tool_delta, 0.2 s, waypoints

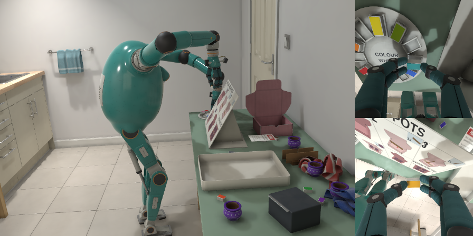R 163 359 1652, 0 100 0, 45 0 -90, 25, tips 0 -22 145, 12 20 146, -12 20 146. L 194 618 2012, -15 99 1, -1 1 -100, 25, tips 0 21 145, 12 -21 146, -12 -21 147. Base. Camera 660, -2 30 95, 100 7 0

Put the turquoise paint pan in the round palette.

R500500500500500500485t500511497i500492497m500492497 L501503504500498501485t500493498i500505499m500506498 B500500500
